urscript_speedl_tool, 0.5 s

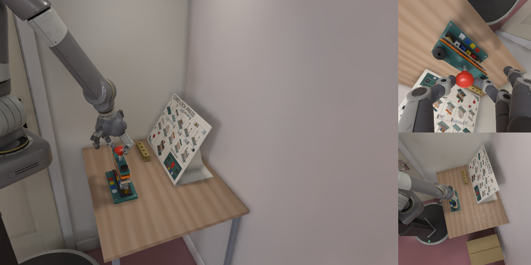R -276 567 904, 10 95 28, -90 -3 43, 35, tips 0 -30 175, 30 94 176, 0 28 177, -30 97 176. Base. Camera 1543, 4 46 89, 100 -9 0

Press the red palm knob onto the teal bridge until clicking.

speedl(in_tool([-0.001, 0.001, -0.002, 0.00, 0.00, 0.00]), a=5)
rq_move(221)
set_thumb([0.000, -0.013, 0.007])
set_index([0.000, 0.000, 0.000])
set_middle([0.000, 0.020, 0.014])
set_ring([0.000, 0.000, 0.000])
set_base([0.000, 0.000, 0.000])
